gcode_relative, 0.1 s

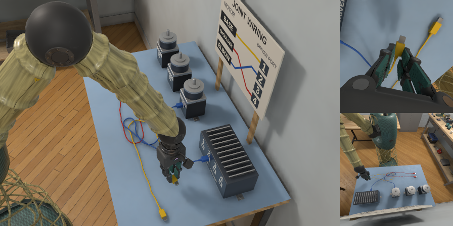R 551 -515 86, 0 -1 -100, -98 18 0, 17. Camera 103 -985 1113, 46 49 -74, 74 -67 1

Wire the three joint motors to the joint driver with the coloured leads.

G91 G1 X12.6 Y24.5 Z0.1 A-0.2 B0.2 C2.8 S0.0
